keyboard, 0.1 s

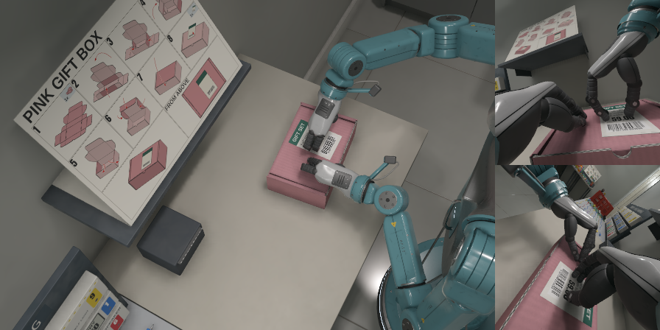R 94 1288 765, -7 100 3, -55 -2 -83, 26, tips 11 27 124, 21 68 125, 4 69 125. L 73 1288 698, -44 66 61, 83 56 0, 0, tips 14 -43 124, 21 -51 126, 4 -51 125. Base. Camera 1377, -6 88 48, 100 7 0

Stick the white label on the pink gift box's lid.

R> d6 s2 z3
